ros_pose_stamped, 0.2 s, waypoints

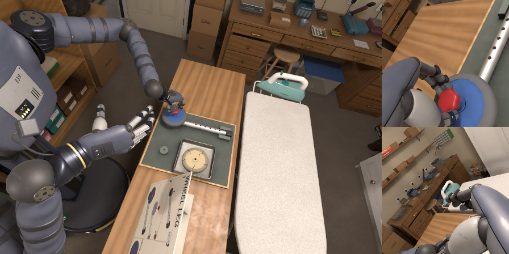R 439 -60 491, -2 96 -27, 100 4 7, 96, tips 15 -12 123, 21 106 124, 4 106 125, -13 107 122, -28 104 102. L 538 250 114, 0 0 -100, -69 -72 0, 29, tips 15 -26 124, 24 -69 125, 6 -69 125, -10 -43 56, -22 -42 51. Camera 576 -346 888, 5 55 -83, 99 8 11
right_pose: {position: {x: 0.4390, y: -0.0597, z: 0.4911}, orientation: {x: -0.537, y: -0.588, z: -0.438, w: 0.418}}
right_gripper: {position: 0.0960}
right_thumb: {thumb_x: 0.0149, thumb_y: -0.0120, thumb_z: 0.1231}
right_index: {index_x: 0.0211, index_y: 0.1056, index_z: 0.1242}
right_middle: {middle_x: 0.0039, middle_y: 0.1063, middle_z: 0.1253}
right_ring: {ring_x: -0.0125, ring_y: 0.1067, ring_z: 0.1216}
right_little: {little_x: -0.0281, little_y: 0.1044, little_z: 0.1022}
left_pose: {position: {x: 0.5378, y: 0.2500, z: 0.1138}, orientation: {x: 0.928, y: -0.374, z: -0.002, w: 0.000}}
left_gripper: {position: 0.0286}
left_thumb: {thumb_x: 0.0145, thumb_y: -0.0256, thumb_z: 0.1238}
left_index: {index_x: 0.0236, index_y: -0.0692, index_z: 0.1252}
left_middle: {middle_x: 0.0061, middle_y: -0.0691, middle_z: 0.1246}
left_ring: {ring_x: -0.0105, ring_y: -0.0432, ring_z: 0.0558}
left_little: {little_x: -0.0220, little_y: -0.0417, little_z: 0.0510}

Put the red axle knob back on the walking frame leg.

right_pose: {position: {x: 0.4394, y: -0.0595, z: 0.4909}, orientation: {x: -0.537, y: -0.588, z: -0.438, w: 0.418}}
left_pose: {position: {x: 0.5379, y: 0.2501, z: 0.1129}, orientation: {x: 0.921, y: -0.390, z: -0.003, w: 0.001}}
left_gripper: {position: 0.0133}
left_thumb: {thumb_x: 0.0176, thumb_y: -0.0571, thumb_z: 0.1118}
left_index: {index_x: 0.0217, index_y: -0.0527, index_z: 0.1203}
left_middle: {middle_x: 0.0057, middle_y: -0.0547, middle_z: 0.1191}
left_ring: {ring_x: -0.0107, ring_y: -0.0429, ring_z: 0.0557}
left_little: {little_x: -0.0216, little_y: -0.0416, little_z: 0.0511}
